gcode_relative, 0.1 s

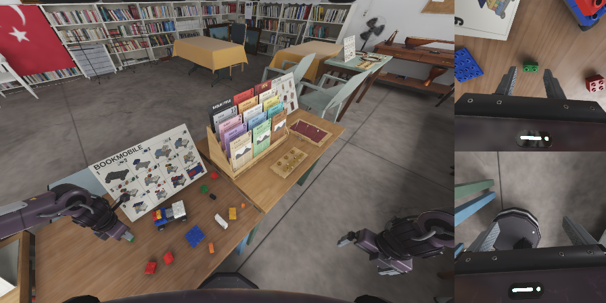R 236 -450 104, -1 0 -100, -63 -77 0, 110. L 320 405 59, 1 -1 -100, -47 -88 0, 46. Base. Head 0 46. Camera 133 0 717, 70 0 -72, 0 -100 0

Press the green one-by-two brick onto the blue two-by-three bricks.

T2 G91 G1 X0.0 Y0.1 Z-0.4 A0.1 B0.1 C0.0 S46.4
